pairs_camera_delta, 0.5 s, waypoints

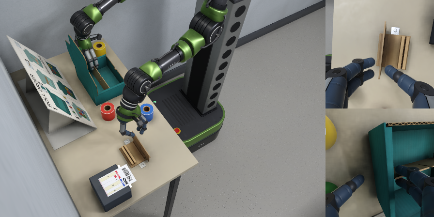R -338 -211 1476, 14 79 60, 53 45 -72, 53, tips 0 -36 145, 12 35 147, -12 35 147. L -103 90 1208, 17 66 74, -83 50 -26, 16, tips 0 17 145, 12 -17 147, -12 -16 147. Base. Camera 1152, 6 -57 -82

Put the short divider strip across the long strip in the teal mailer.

R: position x=+0 y=+0 z=+0 grip=-1 thumb thumb_x=+0 thumb_y=+0 thumb_z=+0 index index_x=+0 index_y=+0 index_z=-1 middle middle_x=+0 middle_y=+0 middle_z=-1 | L: position x=-1 y=+21 z=+33 rotation rx=-0.6 ry=-0.4 rz=-0.5 grip=+1 thumb thumb_x=+0 thumb_y=+0 thumb_z=+0 index index_x=+0 index_y=+0 index_z=+0 middle middle_x=+0 middle_y=+0 middle_z=+0 | base forward=+0 left=+0 turn_left=+0.0
